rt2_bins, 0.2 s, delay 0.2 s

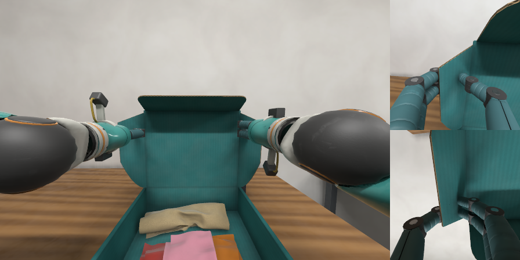R 563 -161 1083, 100 -8 2, 8 100 1, 10, tips 0 -15 146, 12 12 146, -12 12 146. L 563 184 1073, 100 7 1, 7 -100 0, 9, tips 0 14 146, 12 -12 146, -12 -13 147. Base. Head 0 4. Camera 200 0 1103, 100 0 -7, 0 -100 0

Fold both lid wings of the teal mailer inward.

0 126 131 128 128 130 130 241 128 128 128 128 128 128 128 128 128 126 124 129 127 129 126 245 128 128 128 128 128 128 128 128 128 128 128 128 128 128
